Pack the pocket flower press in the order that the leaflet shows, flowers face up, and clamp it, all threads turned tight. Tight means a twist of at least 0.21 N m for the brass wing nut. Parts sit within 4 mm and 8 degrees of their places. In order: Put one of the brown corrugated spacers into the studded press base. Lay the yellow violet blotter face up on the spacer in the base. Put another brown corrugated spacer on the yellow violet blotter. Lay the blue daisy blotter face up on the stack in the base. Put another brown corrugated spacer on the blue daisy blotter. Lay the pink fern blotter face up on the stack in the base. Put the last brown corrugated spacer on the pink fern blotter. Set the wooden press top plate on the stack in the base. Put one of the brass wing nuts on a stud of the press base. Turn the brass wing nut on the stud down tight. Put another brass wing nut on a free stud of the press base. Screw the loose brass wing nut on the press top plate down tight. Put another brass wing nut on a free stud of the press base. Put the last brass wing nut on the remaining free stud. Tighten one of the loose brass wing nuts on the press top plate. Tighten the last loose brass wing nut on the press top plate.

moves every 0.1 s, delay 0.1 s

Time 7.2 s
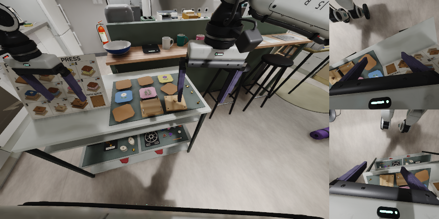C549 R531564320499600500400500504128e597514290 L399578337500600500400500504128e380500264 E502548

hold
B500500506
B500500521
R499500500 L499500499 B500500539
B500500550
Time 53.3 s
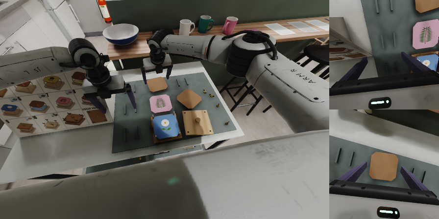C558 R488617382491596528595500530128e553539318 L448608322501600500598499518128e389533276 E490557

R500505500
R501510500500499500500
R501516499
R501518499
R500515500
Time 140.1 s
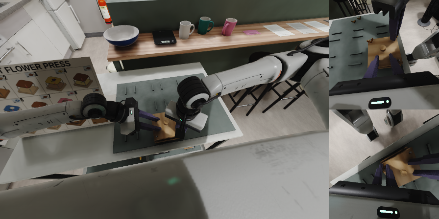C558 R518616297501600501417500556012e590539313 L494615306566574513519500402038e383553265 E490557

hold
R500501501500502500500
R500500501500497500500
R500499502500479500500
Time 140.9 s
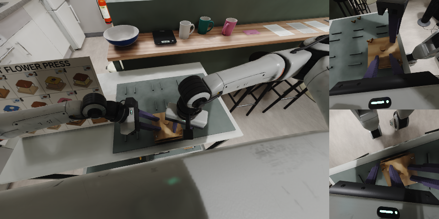C558 R518616297500600500402500520038e590537313 L494615306565575513519500402038e383553265 E490557

R500500501500451500500
R500500501499451500500
R500500501499455500500
R500501501500472500500
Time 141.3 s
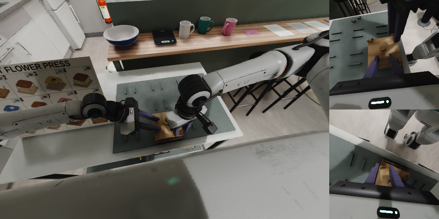C558 R518615297500600500414500449038e590535313 L494615306565575513519500402038e383553265 E490557

R500501501500490500500
hold
hold
R507500493e504497498
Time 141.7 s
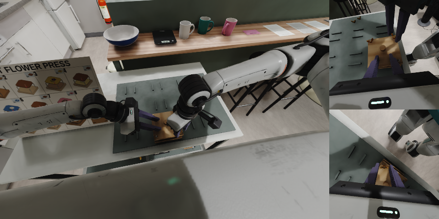C558 R518616297500600500424500435038e590535313 L494615306565575513519500402038e383553265 E490557

R513500487e510495496
R510501495500500500500e509499496
R502501508
R493501517
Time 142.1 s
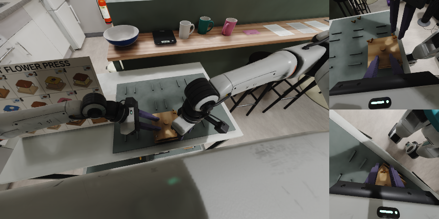C558 R521616295500600500424500435038e593534312 L494615306565575513519500402038e383553265 E490557

R487500522
R491500524
R499500522
R509500516
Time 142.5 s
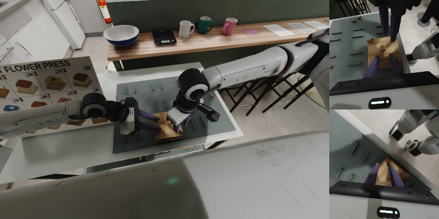C558 R518615303500600500424500435038e591533313 L494615306566574513519500402038e383553265 E490557

R516500509
R520501498
R519501488
R514501481
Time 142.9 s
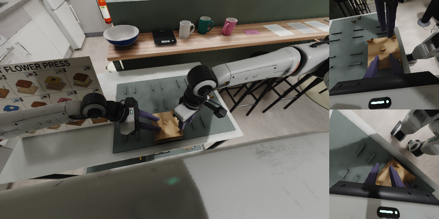C558 R524615305499600500424500435038e597533309 L494615306566574513519500402038e383553265 E490557

R506501478
R496501483
R487501489
R482500498
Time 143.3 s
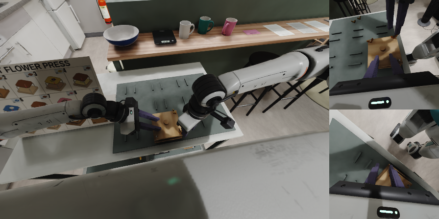C558 R526615297500600501424500435037e599534308 L494615306565575513519500402038e383553265 E490557

R479500509e480498510
R482500518e483495508
R488500523e491497504 Le501507501
R499500521
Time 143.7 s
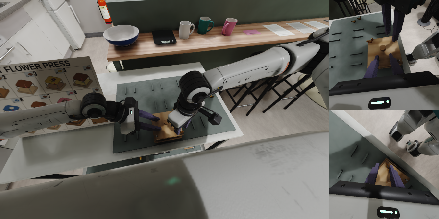C558 R518615301500600500424500435038e591532313 L494614306566574513519500402038e383552265 E490557

R509500516
R517501507
R521501498
R519501488
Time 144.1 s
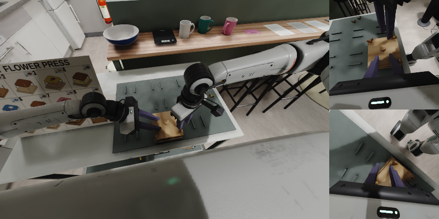C558 R523615306500600500424500435038e595532311 L494614306566574513519500402038e383553265 E490557

R515501481
R506501479
R496501484
R486501490
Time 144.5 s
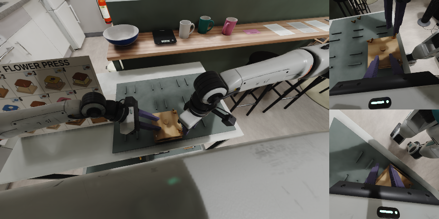C558 R527615298500600501424500435037e600532308 L494614306565575513519500402038e383553265 E490557

R481501497
R479500508
R481500518
R489500523
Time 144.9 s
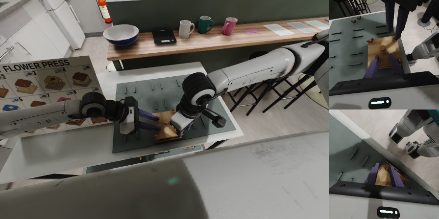C558 R520615299501600500424500435038e593533312 L494614306565575513519500402038e383553265 E490557

R500500521
R509500516
R516500510
R520501499
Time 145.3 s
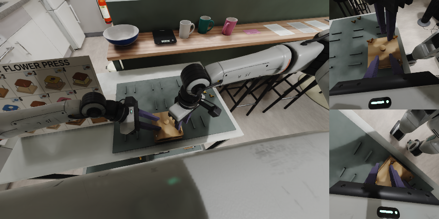C558 R520615306500600500424500435038e593533312 L494614306566574513519500402038e383553265 E490557

R519501488e516496491
R514501481
R506500479
R496501482
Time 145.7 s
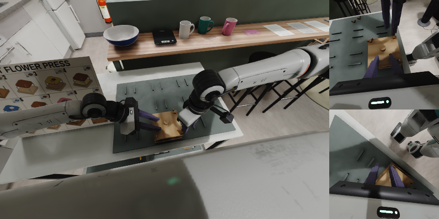C558 R527615300500600501424500435038e600533308 L494615306565575513519500402038e383553265 E490557

R487501489
R482501499
R479500509
R482500518
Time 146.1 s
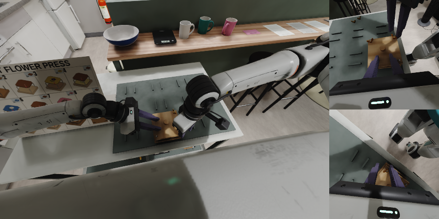C558 R522616297501600500424500435038e595534311 L494615306565575513519500402038e383553265 E490557

R487500523
R499500521
R509500516
R517500507
